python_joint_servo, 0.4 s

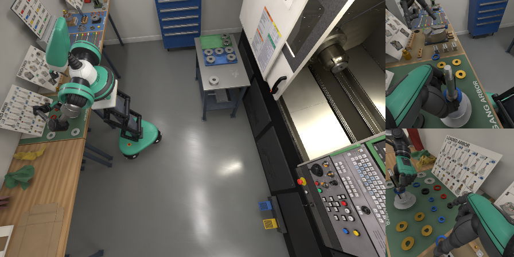R joints 20 46 -6 83 89 -82 -24, 458 -303 196, -29 42 -86, 83 56 0, 72, tips 15 -12 123, 15 105 124, 6 44 75, -10 40 66, -21 39 60. L joints 51 21 -66 68 100 -74 -40, 399 -16 116, -50 -6 -87, -12 99 1, 18, tips 16 -24 124, 16 -69 125, 6 -45 62, -10 -44 56, -22 -41 51. Torso joints 428. Base. Camera -684 943 1361, -4 -43 -90, -99 13 -2
right.servo_j([0.348, 0.797, -0.111, 1.443, 1.554, -1.436, -0.414])
right.gripper.move(0.072)
right.move_thumb(0.015, -0.012, 0.123)
right.move_index(0.015, 0.105, 0.124)
right.move_middle(0.006, 0.044, 0.075)
right.move_ring(-0.010, 0.040, 0.066)
right.move_little(-0.021, 0.039, 0.060)
left.servo_j([0.894, 0.359, -1.158, 1.185, 1.742, -1.295, -0.704])
left.gripper.move(0.018)
left.move_thumb(0.016, -0.024, 0.124)
left.move_index(0.016, -0.069, 0.125)
left.move_middle(0.006, -0.045, 0.062)
left.move_ring(-0.010, -0.044, 0.056)
left.move_little(-0.022, -0.041, 0.051)
torso.move(0.428)
base.move(0.000, 0.000, 0.000)

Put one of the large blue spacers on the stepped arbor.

right.move_index(0.016, 0.106, 0.124)
right.move_middle(0.006, 0.043, 0.074)
left.servo_j([0.862, 0.409, -1.147, 1.261, 1.721, -1.227, -0.622])
left.gripper.move(0.004)
left.move_thumb(0.015, -0.030, 0.123)
left.move_index(0.016, -0.063, 0.124)
left.move_middle(0.006, -0.045, 0.063)
left.move_ring(-0.010, -0.043, 0.056)
